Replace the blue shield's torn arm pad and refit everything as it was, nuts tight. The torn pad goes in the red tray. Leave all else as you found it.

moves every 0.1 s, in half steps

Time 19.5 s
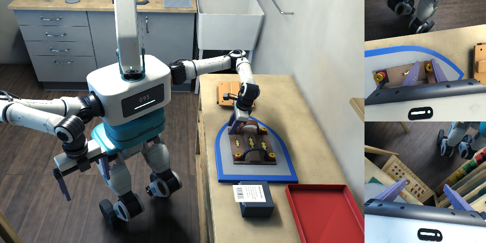C541 R423708401500600500580500560128e356648434 L561741510484597518503482598040e572683573

L508506471
L527506480
L524506497
L513504506
L505498507
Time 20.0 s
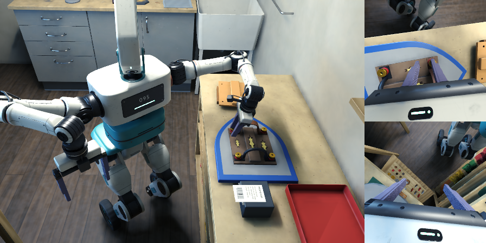C541 R423708401500600500580500560128e356648434 L565741507483597518503482598039e573682570

L503490506498500498500
L504486512488500490500
L503490522481500481500
L504496528477500479500
L505500523477500481500
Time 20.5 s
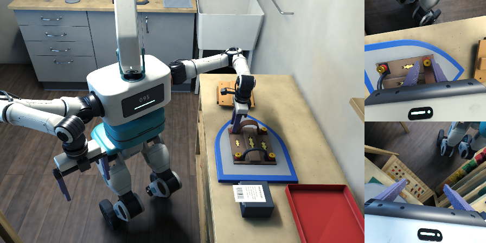C541 R423708401500600500580500560128e356648434 L566739513496600504502496600040e569684582

L504500514486500488500
hold
hold
L500502500
hold
hold
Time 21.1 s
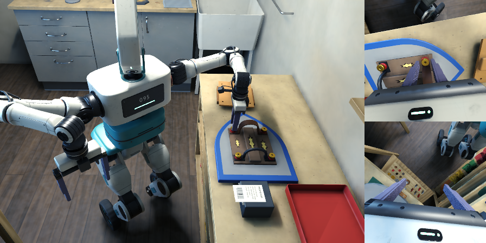C541 R423708401500600500580500560128e356648434 L566740514500600500502500600040e567686588

L500500500
hold
L500500500500500500461
hold
hold
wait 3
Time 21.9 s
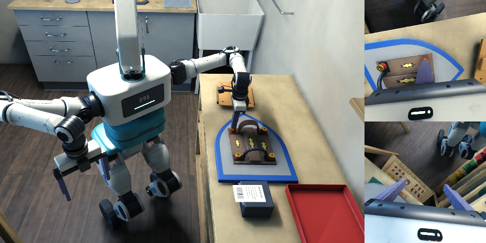C541 R423708401500600500580500560128e356648434 L566739514500600500502500600000e567686588

L500500500500506500500
L500502500500538500500
L500504500500572500500
L500504500500588500500
L502502500500590500500
